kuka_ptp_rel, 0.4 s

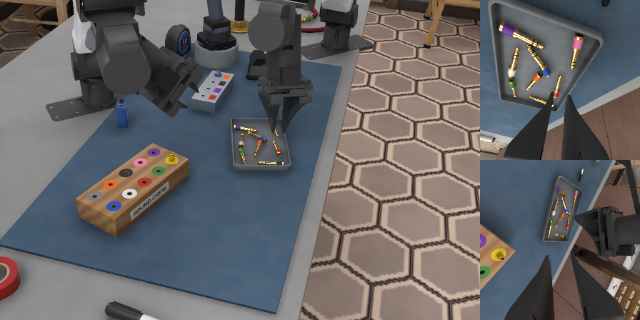R joints -9 9 99 74 46 -15, 339 -233 141, 9 69 -71, -13 72 68, 26. L joints 52 37 73 52 102 30, 357 -65 44, 35 -12 -93, 34 94 0, 17. Camera 1022 -548 583, -68 42 -60, 50 87 4

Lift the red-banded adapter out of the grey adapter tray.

R: PTP_REL {A1 -0.16, A2 0.00, A3 -0.06, A4 0.16, A5 -0.35, A6 -0.30}
L: PTP_REL {A1 -0.03, A2 0.70, A3 -0.08, A4 -0.41, A5 0.22, A6 0.49}
L: GRIP(17.6)
